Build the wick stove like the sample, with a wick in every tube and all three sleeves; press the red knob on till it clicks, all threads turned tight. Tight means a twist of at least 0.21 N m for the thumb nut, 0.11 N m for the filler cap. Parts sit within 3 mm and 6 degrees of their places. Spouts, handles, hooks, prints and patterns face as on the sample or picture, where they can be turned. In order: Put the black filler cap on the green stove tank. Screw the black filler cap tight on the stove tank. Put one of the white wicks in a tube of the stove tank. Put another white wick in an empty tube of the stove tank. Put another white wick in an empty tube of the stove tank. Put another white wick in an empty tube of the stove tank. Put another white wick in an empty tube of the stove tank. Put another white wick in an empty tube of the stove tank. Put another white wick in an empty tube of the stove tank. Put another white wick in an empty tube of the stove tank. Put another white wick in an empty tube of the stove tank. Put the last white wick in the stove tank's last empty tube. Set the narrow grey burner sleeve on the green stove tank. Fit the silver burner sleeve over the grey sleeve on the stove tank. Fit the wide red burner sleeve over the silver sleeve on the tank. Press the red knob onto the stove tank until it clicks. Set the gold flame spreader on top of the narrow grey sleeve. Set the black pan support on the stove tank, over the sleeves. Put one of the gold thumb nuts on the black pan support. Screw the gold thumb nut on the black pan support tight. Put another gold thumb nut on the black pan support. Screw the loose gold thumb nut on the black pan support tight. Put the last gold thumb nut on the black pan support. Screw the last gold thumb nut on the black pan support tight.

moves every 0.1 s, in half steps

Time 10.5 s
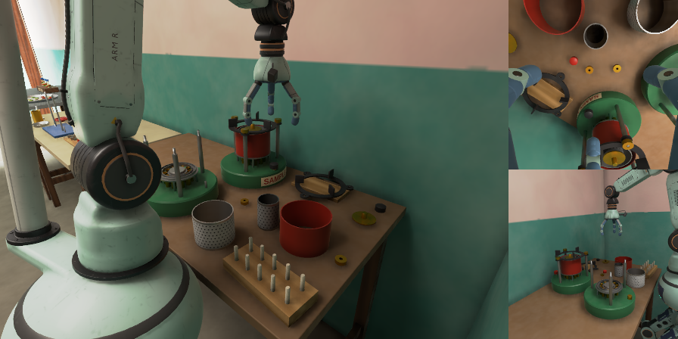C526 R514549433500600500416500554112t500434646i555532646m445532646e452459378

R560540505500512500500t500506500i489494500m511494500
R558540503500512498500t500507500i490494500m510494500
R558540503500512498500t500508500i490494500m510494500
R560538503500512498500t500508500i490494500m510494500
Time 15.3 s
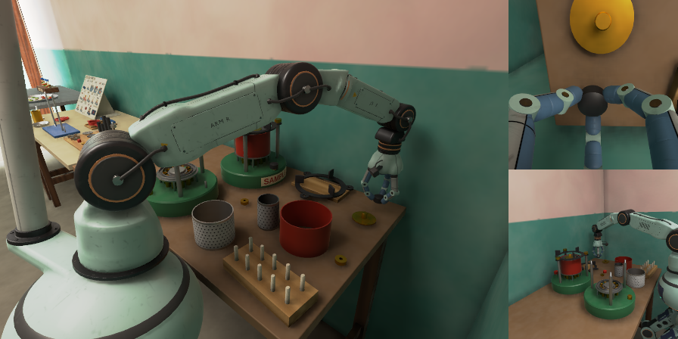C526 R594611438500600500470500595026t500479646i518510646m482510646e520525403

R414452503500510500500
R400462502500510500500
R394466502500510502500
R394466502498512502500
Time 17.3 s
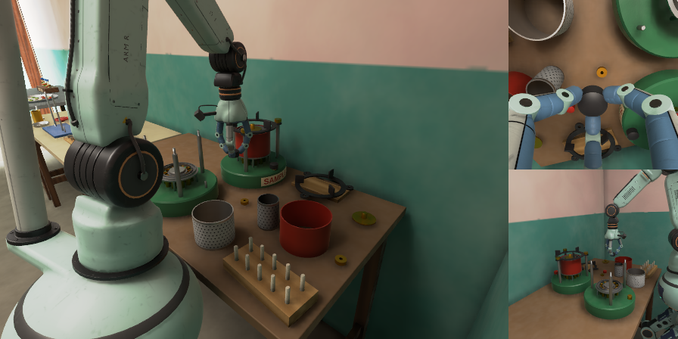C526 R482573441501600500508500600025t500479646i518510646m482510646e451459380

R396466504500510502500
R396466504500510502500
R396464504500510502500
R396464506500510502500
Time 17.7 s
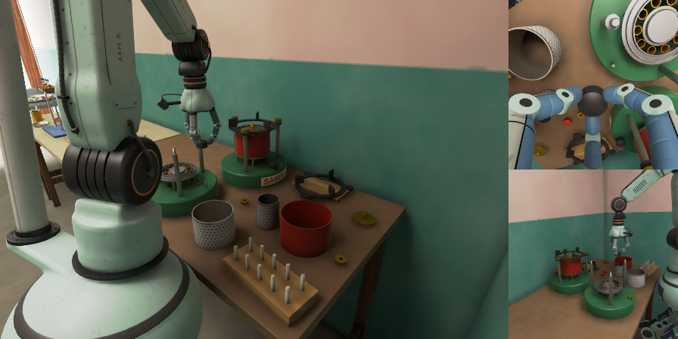C526 R463567442501600500515500599025t500479646i518510646m482510646e447457370

R394466506498510502500
R396466506498510502500
R396466506500510502500
R396470506500510502500
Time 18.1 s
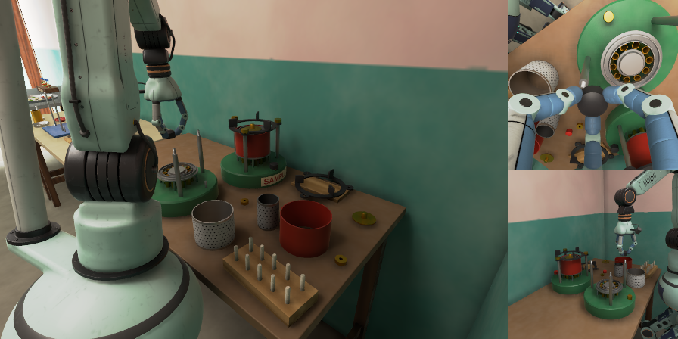C526 R437559442501600500524500597025t500479646i518510646m482510646e449457365

R396490506500512502500
R402516506498514502500
R426552505500514502500
R454582505500514502500
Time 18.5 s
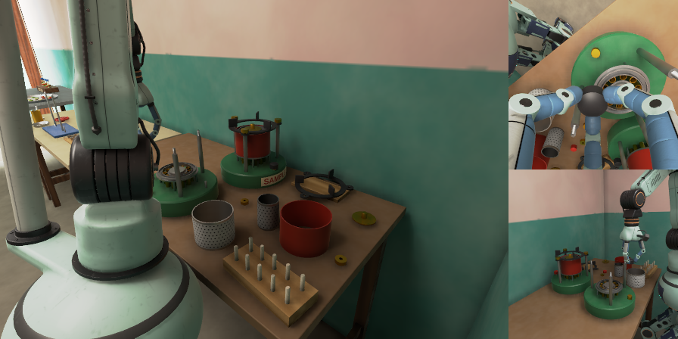C526 R419565443501600500533500594025t500479646i518510646m482510646e448458373

R478600502500512502500
R492608502500510502500
R498610500500510502500
R500606500500510502500
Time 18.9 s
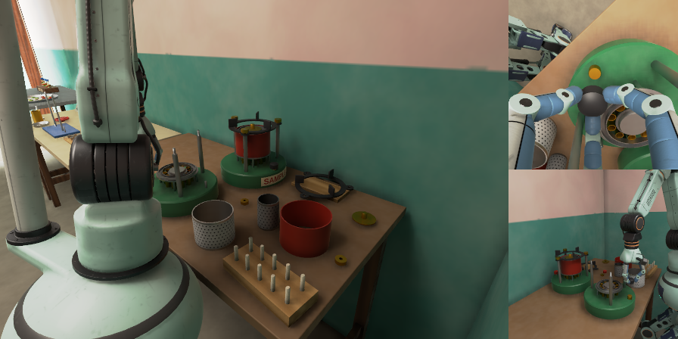C526 R417588443500600499541501591025t500479646i518510646m482510646e443461388

R500584500502508500500
R500560500502506500500
R500530500
hold
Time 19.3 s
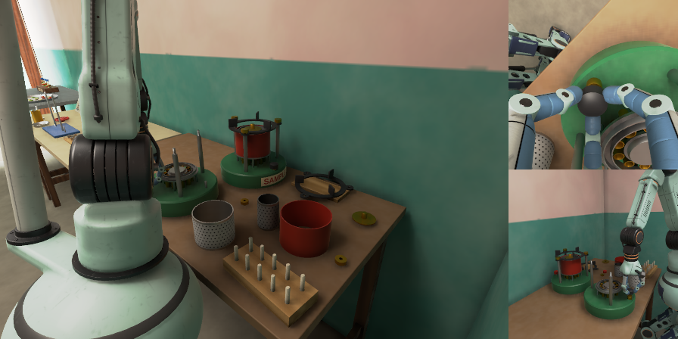C526 R417599443500600500544500590025t500479646i518510646m482510646e439465399

hold
hold
R498504500
R498510502
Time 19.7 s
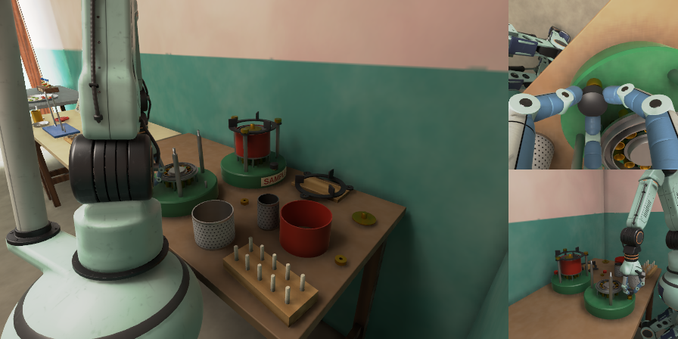C526 R417600443500600500544500590025t500479646i518510646m482510646e439465400

R498512502
R498510502
R498512500
R498514500
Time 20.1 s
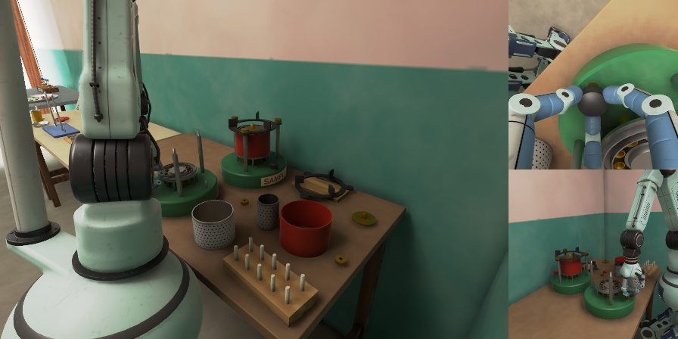C526 R417603443500600500544500590025t500479646i518510646m482510646e438466402

R500516500i476487485
R500516500
R500510500
hold
hold
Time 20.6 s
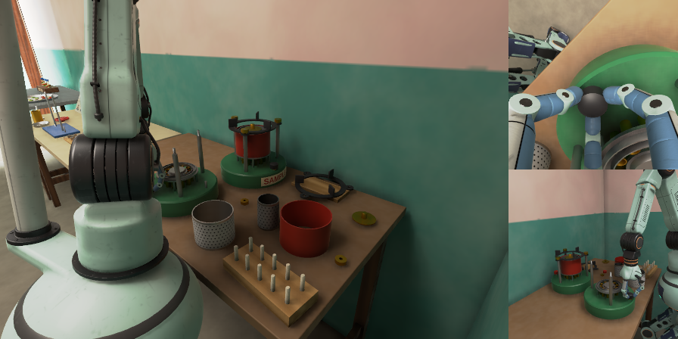C526 R417605443500600500544500590025t500479646i517510646m482510646e438467404

R500504500500534500500
R500504500500566500500
R500504500500578500500
R500504500500574500500
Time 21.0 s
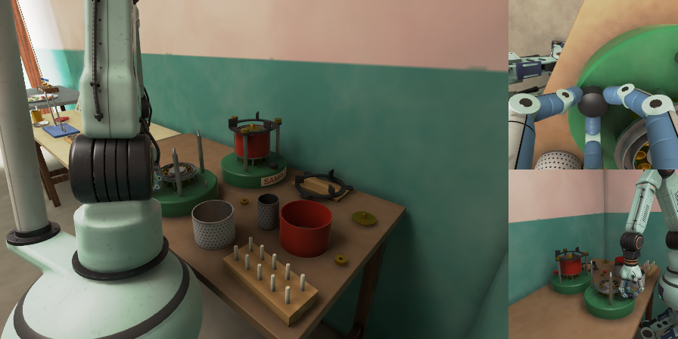C526 R417605443500600500574500567025t500479646i517510646m482510646e438467404

R500504500500548498500
hold
R500504500500504500500
hold
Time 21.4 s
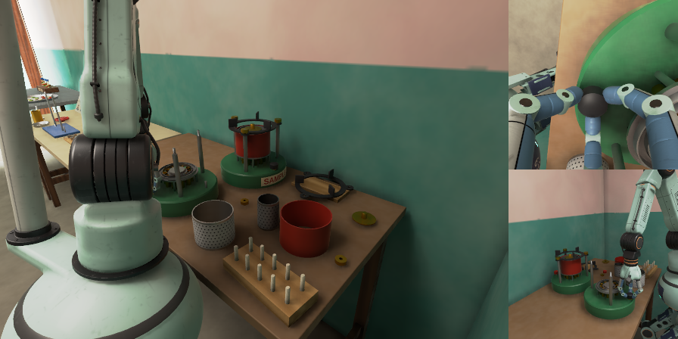C526 R417605443500600500587500550025t500479645i517510646m482510646e438467404

hold
Rt500515493i482489490m519488489
Rt500505498i493496497m507496497
Rt500499500i501500500m499500500
R498500500t500497500i502502500m498501500
R498484500t500497500i502502500m498501500
R500466500
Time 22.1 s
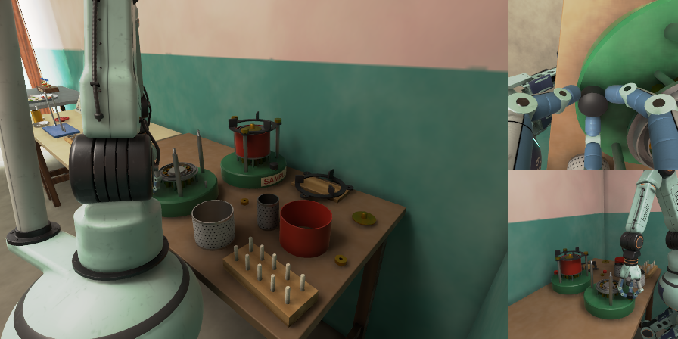C526 R417604443500600500587500550031t500476646i520512646m479512647e438467403

R500472498t500499500i501500500
Ri502501500m498501500
Rt500499500i503501500
Rm498501500
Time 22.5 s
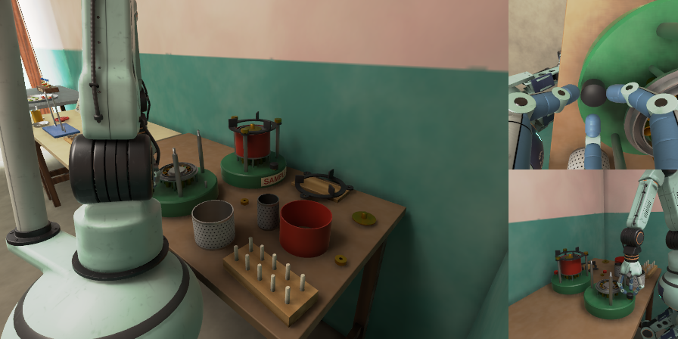C526 R417600443500600500587500550035t500475646i522513646m478512646e439465400

R500500500500494500500t500504501i496497501m505497500
R500500500500458500500t500510501i491495501m510495500
R500500500500420500500t500511500i490494500m510495500
R500500500500404500500t500507500i494497499m505497500
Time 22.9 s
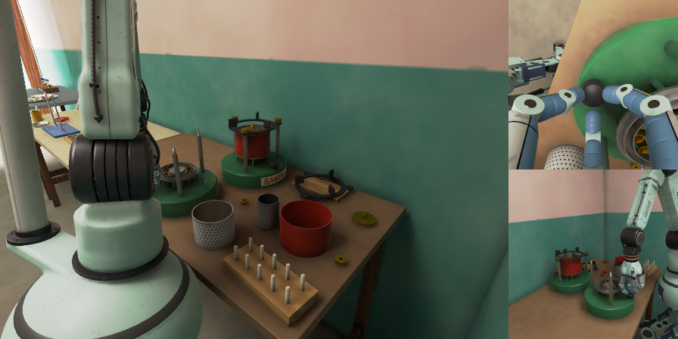C526 R417600443500600500574500567023t500481647i517510647m483510647e439465400

R500500500498400500500t500506497i491495495m508495496
R500500500498398500500t500504500i496498500m504498500
R500500502500398502500t500505498i494496497m507496497
R500500500500398502500t500511495i487492492m514492492
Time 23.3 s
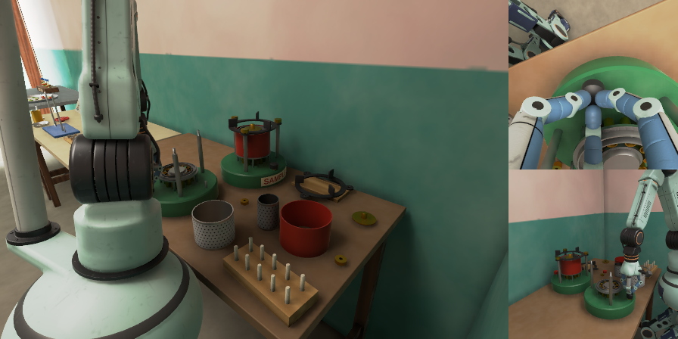C526 R417600443500600500499500600005t500489645i509505645m491505645e439465400

R502500500500400500500t500501500i499499500m502499500
R500500500500400500500t500506497i492496496m508495495
R500500500500398500500t500497502i503503503m497502502
R500500500500398500500t500499501i500501501m500500501
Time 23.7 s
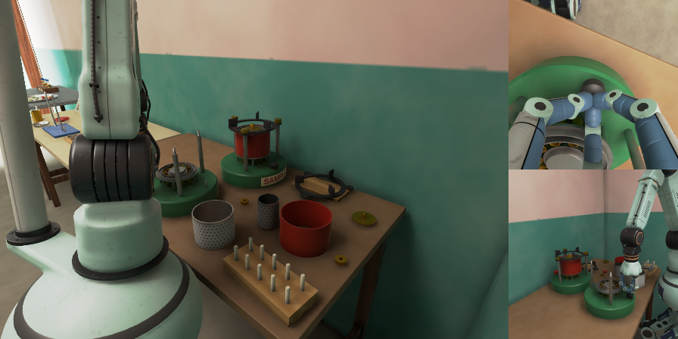C526 R417600443500600500431500572000t500491645i507503644m494503644e439465400

R500500500500400500500t500498501i502502501m499501501
R500500500500400500500t500507497i491495495m509495495
R500500500500400500500t500499501i502501501m498502501
R500500500498400500500m497502502
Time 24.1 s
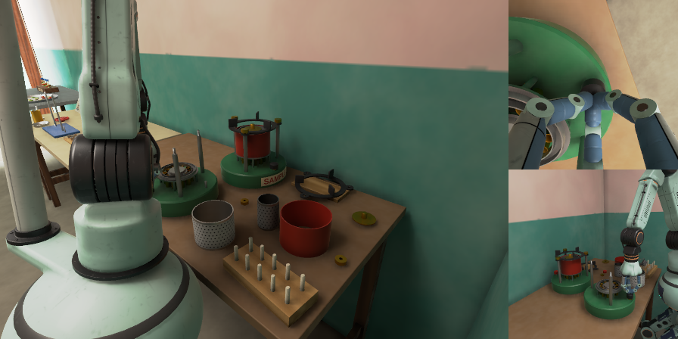C526 R417600443500600500401500515000t500492645i507504644m494503644e439465400

R500500500498406500500i503502502
R500500500500442500500
R500500500500480500500
R500500500500496500500
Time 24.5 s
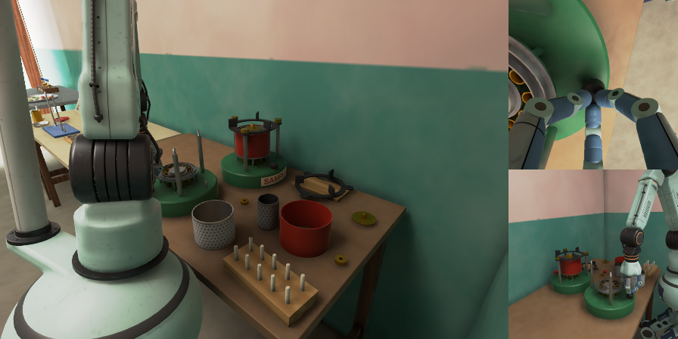C526 R417600443500600500408500461006t500489646i510505646m491505647e439465400

hold
hold
R500504500
R500508500500508500500
R500508500500546500500
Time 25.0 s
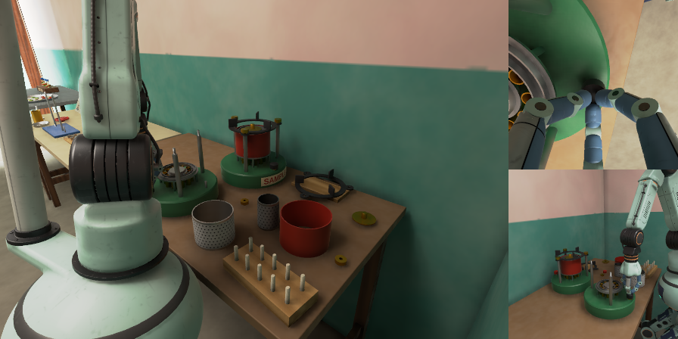C526 R417600443500600500407500463006t500489646i510505646m491505646e439465401

R500508500500588500500
R500508500500608500500
R502506500500614498500i499502501
R502506500500614498500
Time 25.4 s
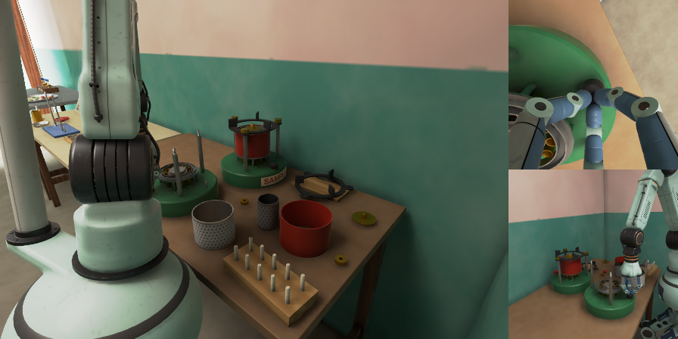C526 R417600443500600500406500534006t500489646i511504646m491506646e439465401

R500508500500612500500i498502501m498499501
R500508500500614500500i498503501
R502508498500614498500
R502508498500614498500m498499501
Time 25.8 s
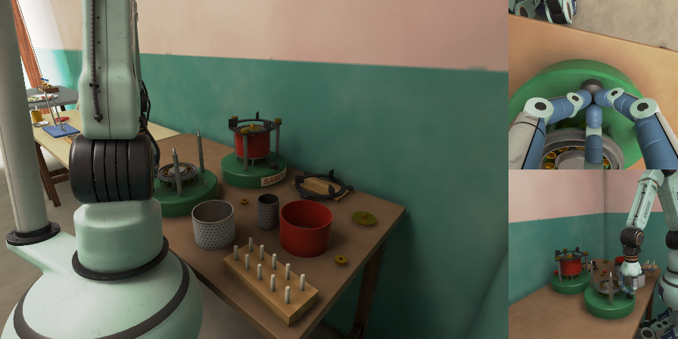C526 R416600444500600500462500592006t500489647i510505647m491506646e439466401

R502508498500616500500i499503500
R502508498500616500500m499498501
R500508498498612500500
R500508498498614500500
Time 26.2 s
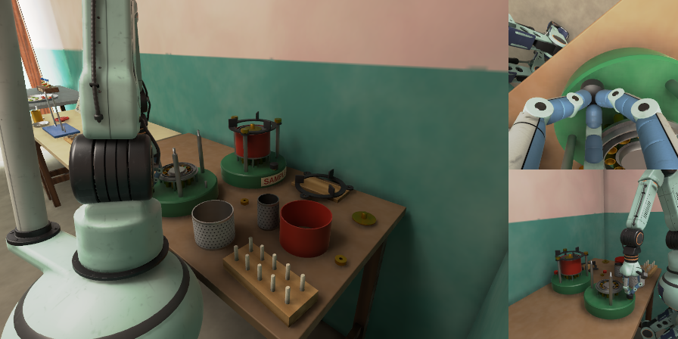C526 R417601444500600500534500594006t500489647i510506647m491506646e439466401

R500508498500614500500
R498508498500612500500m498498501
R498506500500606500500
R498502500500568500500i499500500m498497501
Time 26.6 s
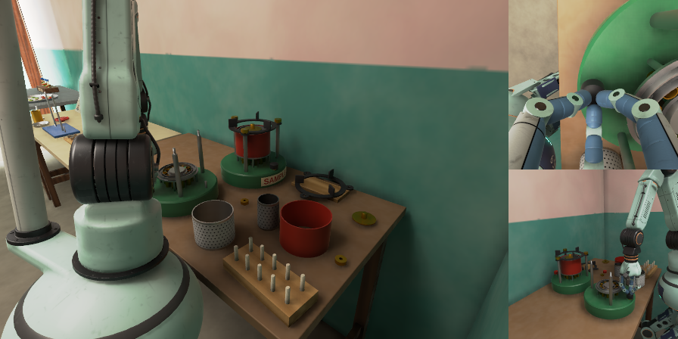C526 R417601443500600500592500539007t500489647i509507647m491507647e439466401

R498498500500518500500
R498498500500458500500i500499500
R500498500500414500500i501498500
R500500500500394502500m501501499
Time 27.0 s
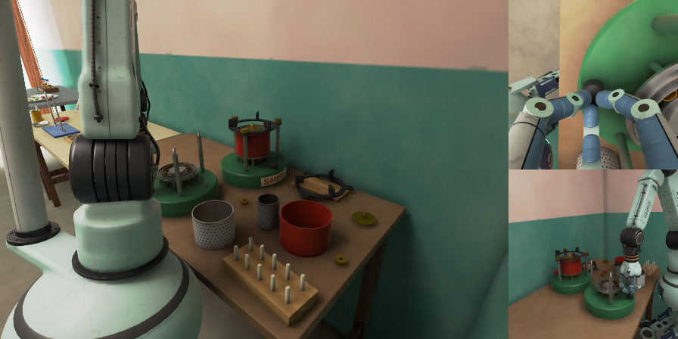C526 R417600443501600500591500542007t500489647i509507647m489504648e439465400

R500500500500388502500m502502499
R500500500500388500500
R500500500500386500500
R500500500498388500500
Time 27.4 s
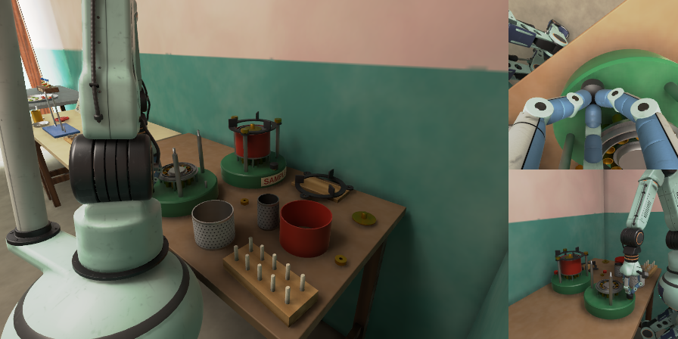C526 R417600443500600500520500598006t500489647i510505647m491506647e439465400

R500500500498390500500
R500500500500390502500
R500500500500388502500
R500500500500388500500
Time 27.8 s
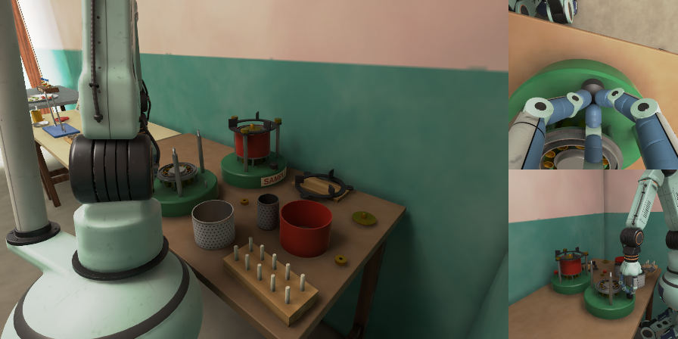C526 R417600443500600500441500581006t500489647i510505647m491506647e439465400

R500500500500388500500
R500500500500388500500
R500500500500388500500
R500500500500388500500
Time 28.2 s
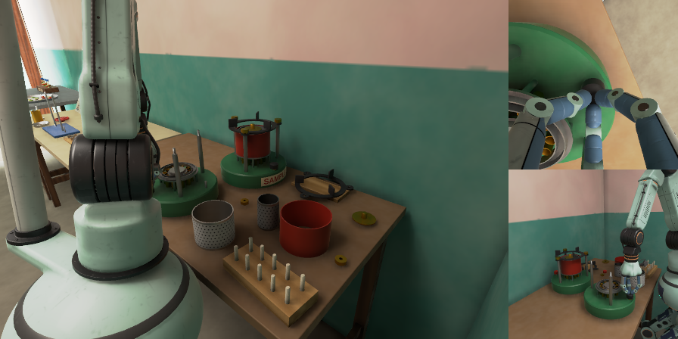C526 R417600443500600500401500510006t500489647i510505647m491506647e439465400

R500502500500396500500
R500506500500434500500
R500508500500484500500
R500508500500544500500
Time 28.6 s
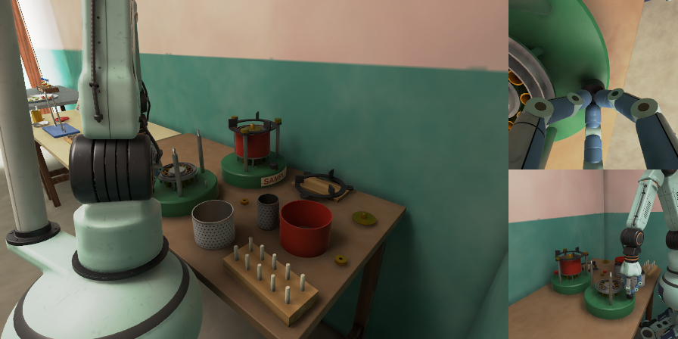C526 R417601443500600500407500463006t500489647i509505646m491505646e439466401

R500508500500588500500
R502506500500610500500
R502506500500614500500i500502501
R502506500500614498500
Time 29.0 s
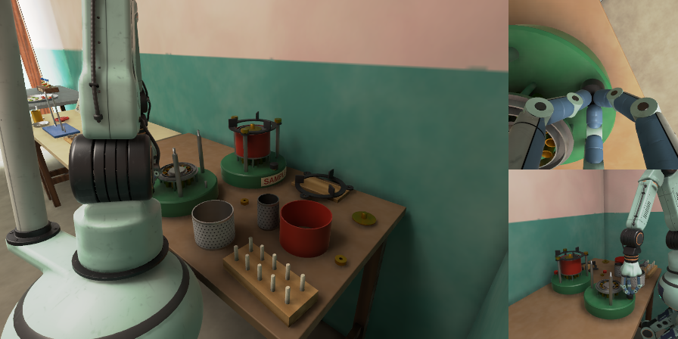C526 R417601443500600500406500533006t500489647i509504646m491507646e439466401

R500506500498614498500i500503501m499498501
R500508500500616500500
R502508500500616500500
R502506498500616500500i501504502
